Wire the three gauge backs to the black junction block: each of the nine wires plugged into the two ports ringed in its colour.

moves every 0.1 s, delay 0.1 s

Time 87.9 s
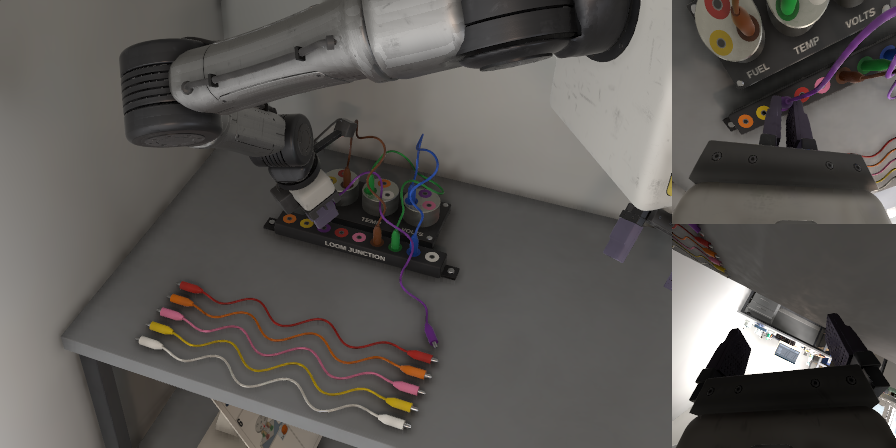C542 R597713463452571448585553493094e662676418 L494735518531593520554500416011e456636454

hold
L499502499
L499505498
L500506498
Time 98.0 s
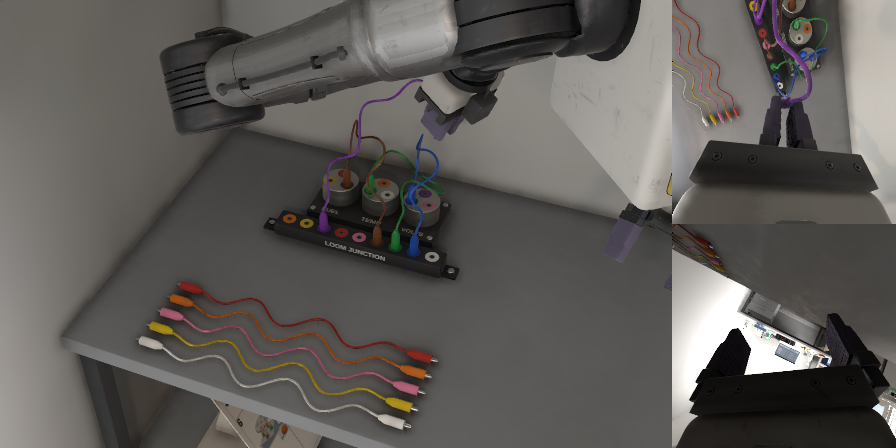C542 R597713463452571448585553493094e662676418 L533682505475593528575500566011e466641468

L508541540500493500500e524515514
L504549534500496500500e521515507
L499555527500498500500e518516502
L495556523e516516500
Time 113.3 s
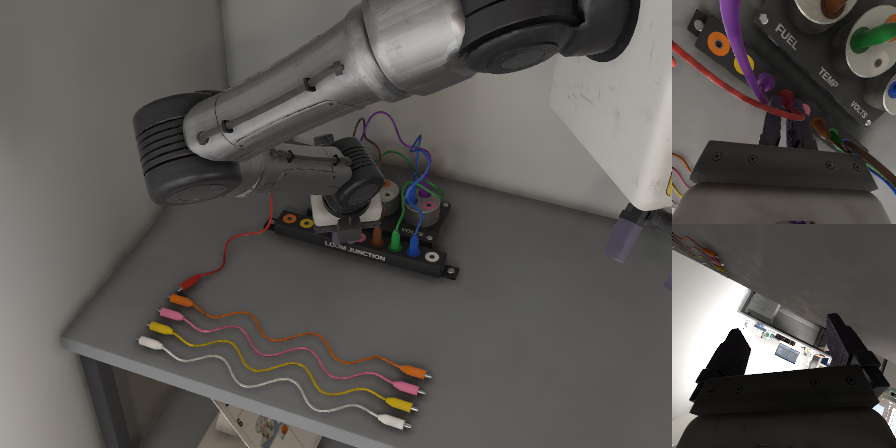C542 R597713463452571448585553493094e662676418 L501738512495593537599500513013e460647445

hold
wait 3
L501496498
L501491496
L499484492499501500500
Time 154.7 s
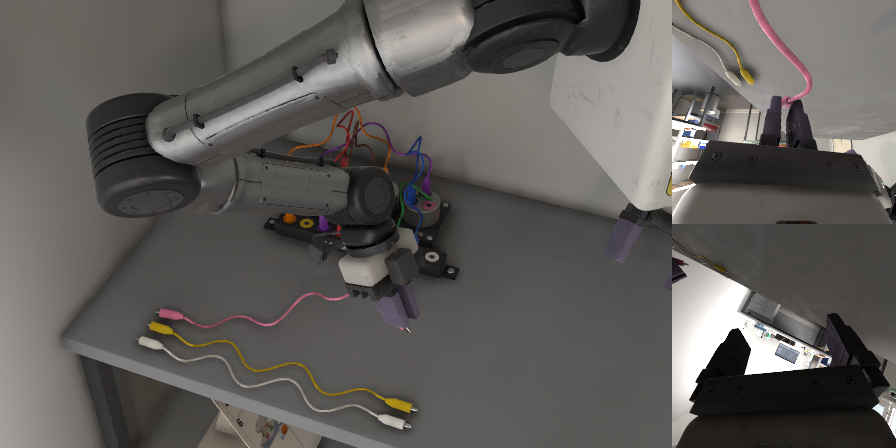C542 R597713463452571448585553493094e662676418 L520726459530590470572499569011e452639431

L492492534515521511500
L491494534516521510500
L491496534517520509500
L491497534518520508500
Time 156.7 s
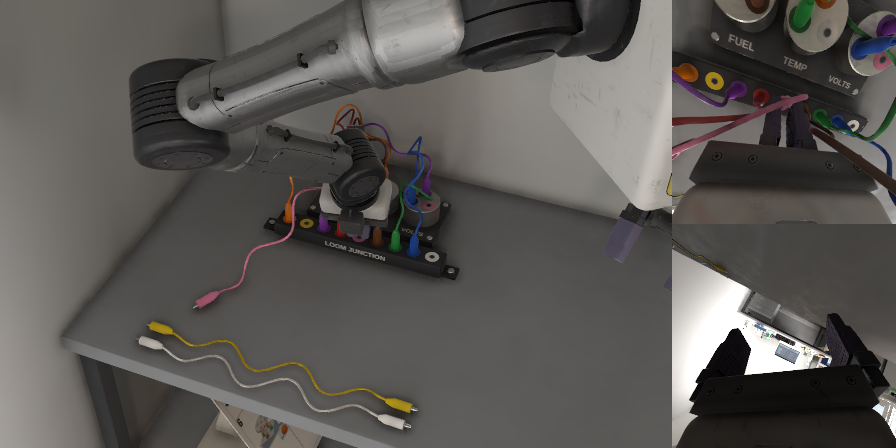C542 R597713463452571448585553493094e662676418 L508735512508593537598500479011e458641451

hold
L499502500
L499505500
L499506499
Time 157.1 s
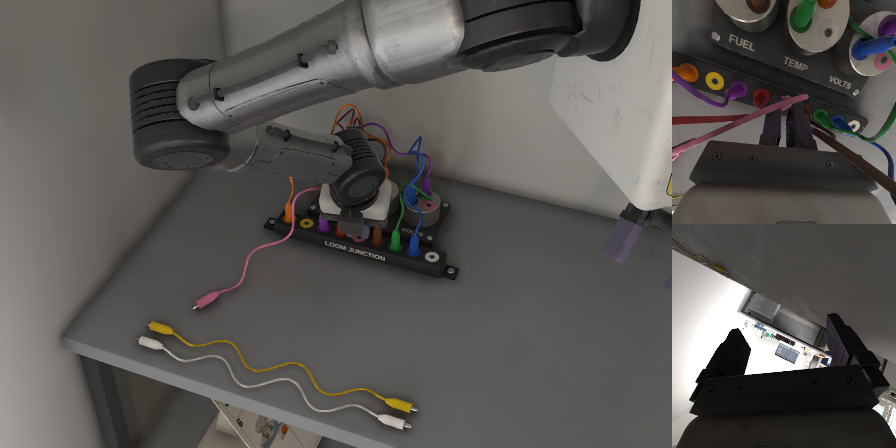C542 R597713463452571448585553493094e662676418 L507735512508593537598500479011e458641451

L499505499
L499504497
L498504496
L498504493
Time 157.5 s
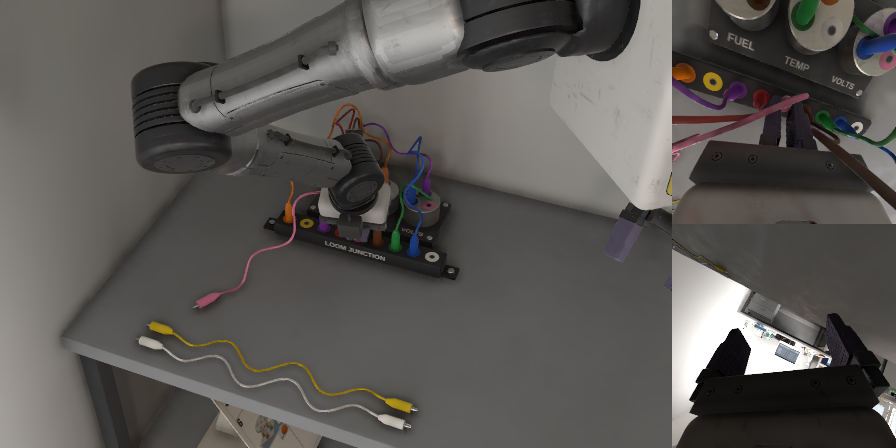C542 R597713463452571448585553493094e662676418 L507737512508592537598500479011e458642451

L497504490
L497505488
L497505488
L498505491
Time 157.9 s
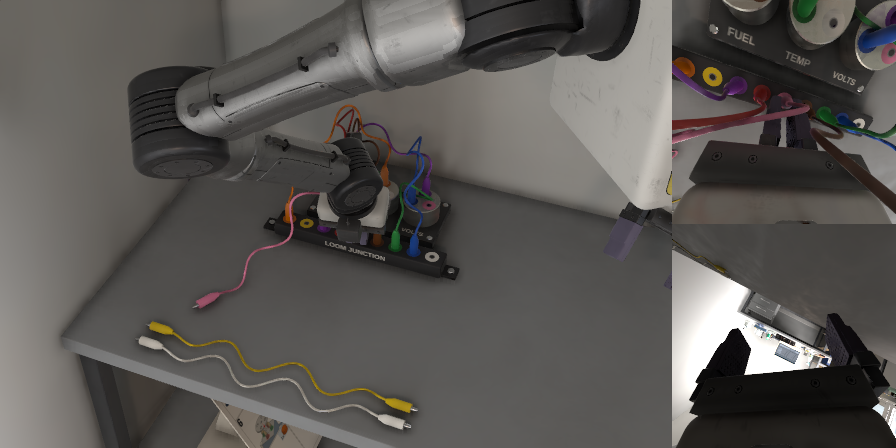C542 R597713464452571448585553493094e662676418 L507737511509592538598500478011e458642449

L499504496
hold
hold
hold
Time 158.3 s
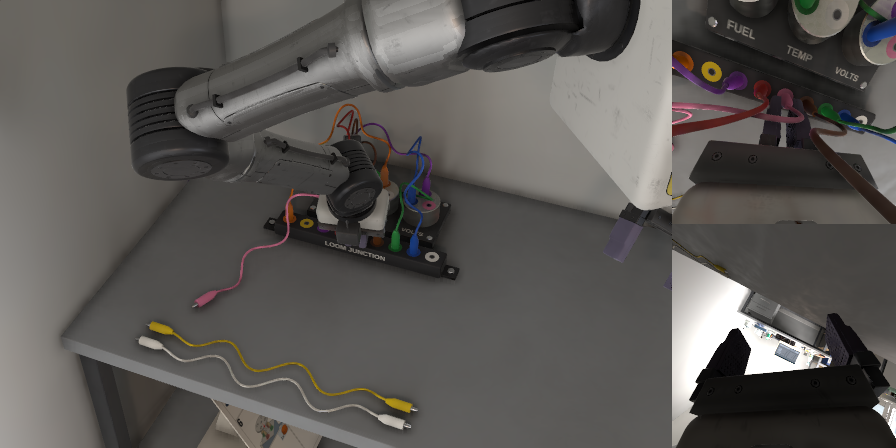C542 R597713463452571448585553493094e662676418 L507737510509592537598500479011e457642449

L499506497
L499508497
L499510496
L499509496
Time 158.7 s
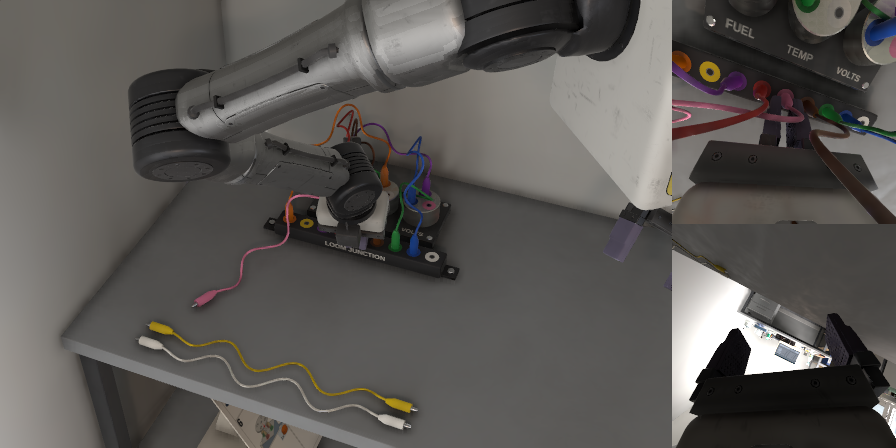C542 R597713463452571448585553493094e662676418 L507738510509592538598500478011e458642449

L499508495
hold
hold
L500505498
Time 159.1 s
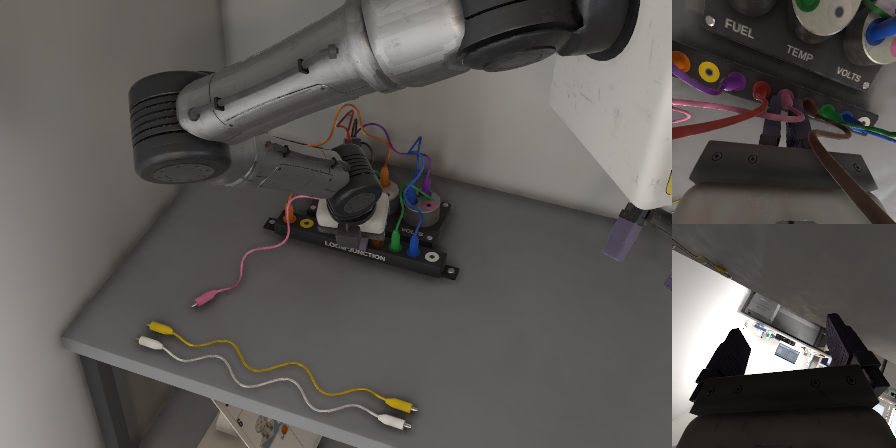C542 R597713464452571448585553493094e662676418 L507738510509592538598500478011e458643448

L501501499498499501510
L501501500498500501507
hold
L501501500499500500500
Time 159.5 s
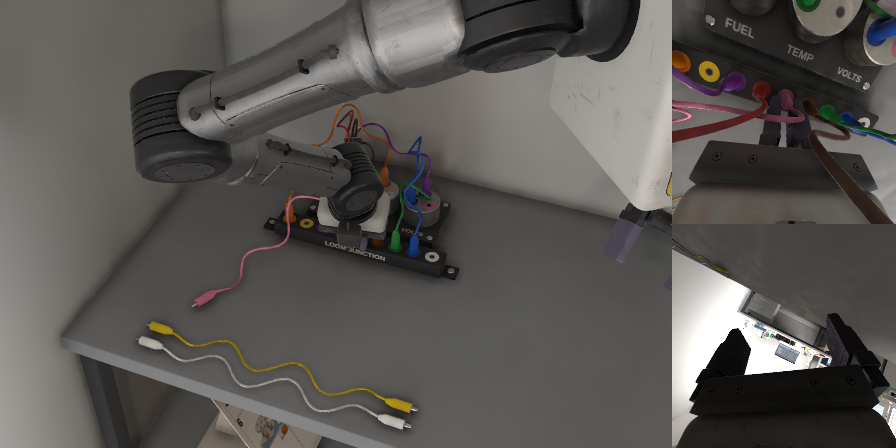C542 R597713463452571448585553493094e662676418 L507738510508593537598500479011e458643449

hold
hold
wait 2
L499496498
L499490496
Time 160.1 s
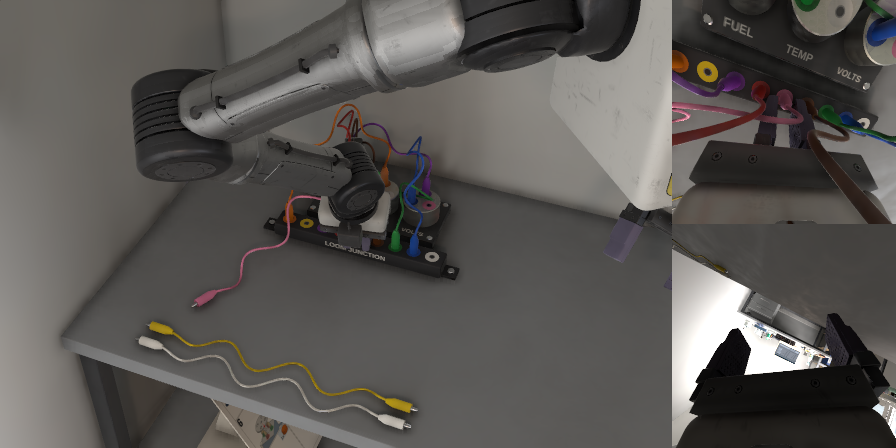C542 R597713463452571448585553493094e662676418 L507738510508593536598500479018e458643449

L497483492499501500500
L494478487496502501513e487480496
L488476481491505502500
L481477477486507504500
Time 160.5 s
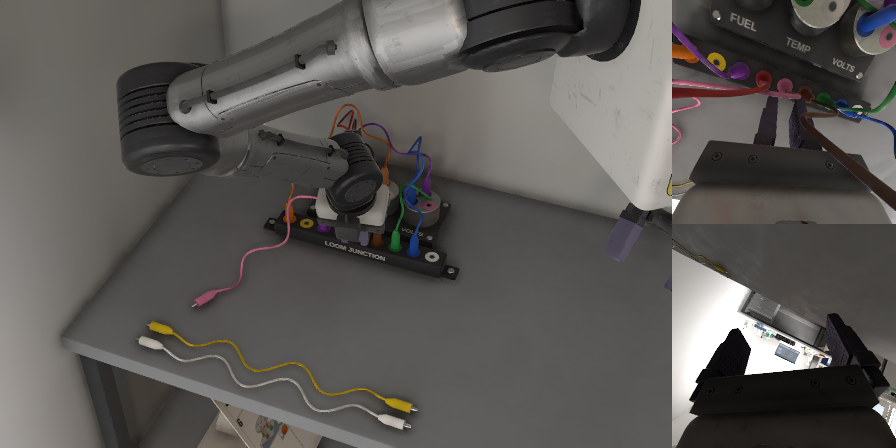C542 R597713463452571448585553493094e662676418 L506732506508594534597500477018e455638447

L472481476481510506500
L467485476479511507500
L462488479478512508500
L459491481478512509500
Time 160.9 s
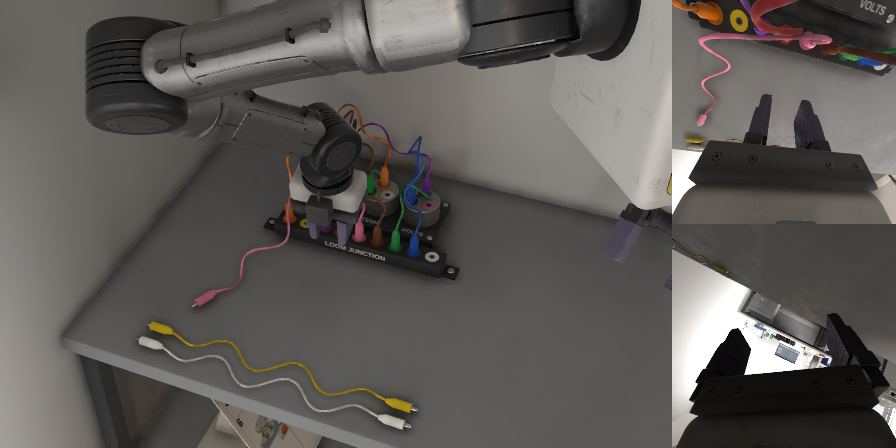C542 R597713463452571448585553493094e662676418 L495724497503599510594501465031e449626448

L458495485479511510500e498485512
L457498486479511511500
L457502489480512512500
L458505490480512512500
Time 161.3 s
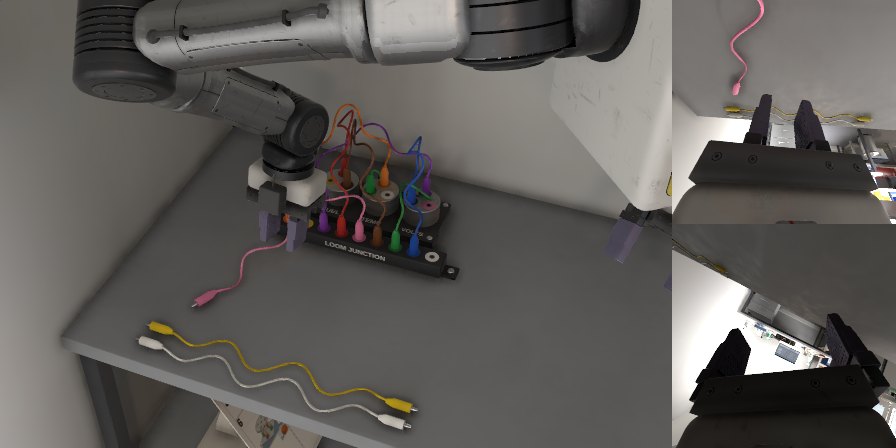C542 R597713463452571448585553493094e662676418 L478721490488597481586501450031e448619452

L459510491481512513500
L461514492482512515500
L466519493483511515500
L472522494484510514500e521528518
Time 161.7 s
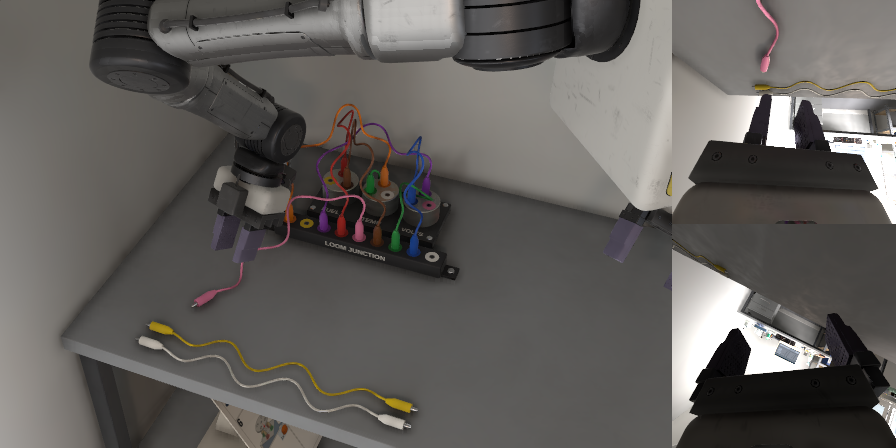C542 R597713463452571448585553493094e662676418 L460725486465585459576500435031e451622459

L481520496488508512500
L489515496493506508500
L495508499497504504500
L498503500
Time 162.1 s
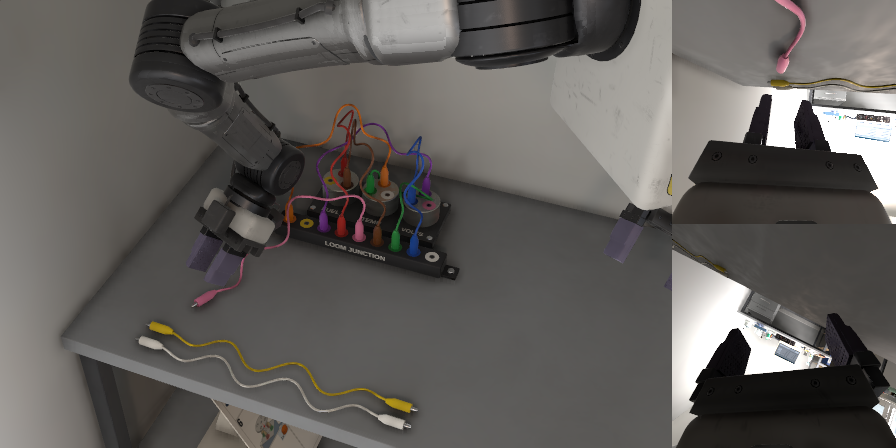C542 R597713463452571448585552493094e662676418 L452732484448570451568500427031e459632465

hold
hold
L499504501500500500493
L497508501501501499500
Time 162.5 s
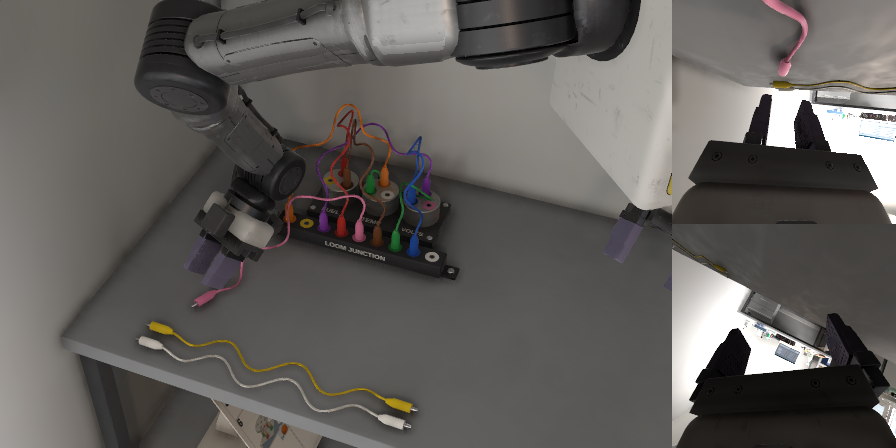C542 R597713463452571448585553493094e662676418 L451733484446568451567500426031e460632466

L496514501
L495517501502501499500
L497517502
L498514501501501499500
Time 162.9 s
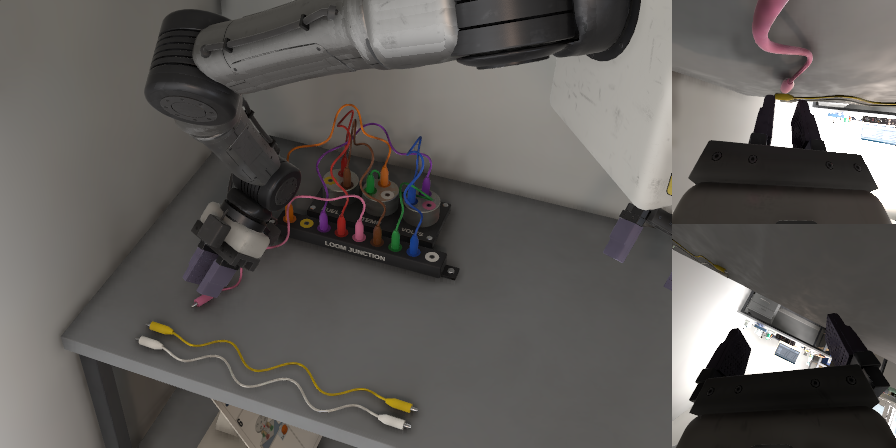C542 R597713463452571448585553493094e662676418 L449739484447570453566500425024e462636466

L500510501
L500507500
hold
hold
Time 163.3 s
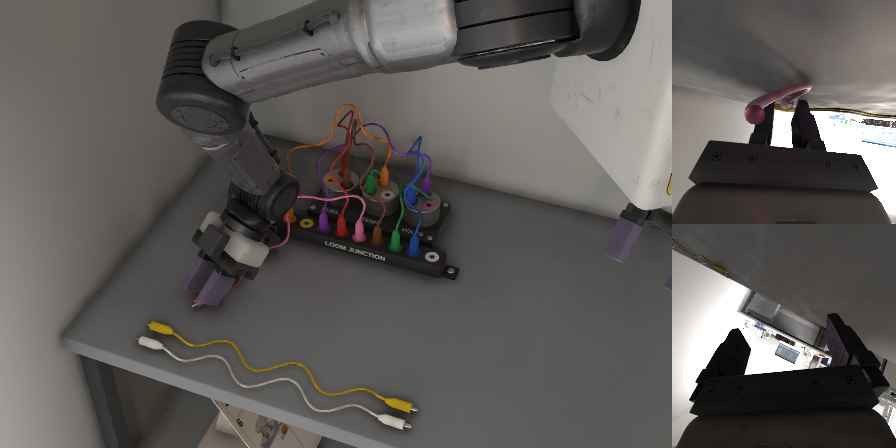C542 R597713463452571448585553493094e662676418 L449743484447571453566500425024e464639466

hold
L500500500500500500476
hold
hold
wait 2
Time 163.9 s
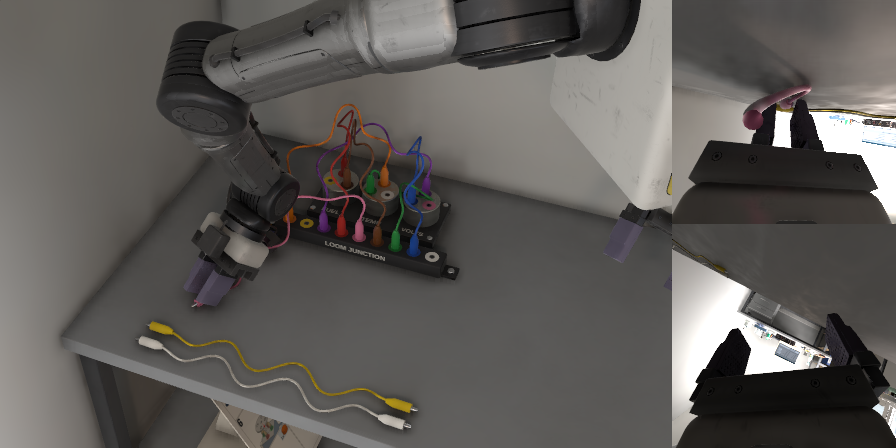C542 R597713463452571448585553493094e662676418 L449743484447571453566500425016e464640466

hold
hold
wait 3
L500495500500499500500
L501489501501498499500
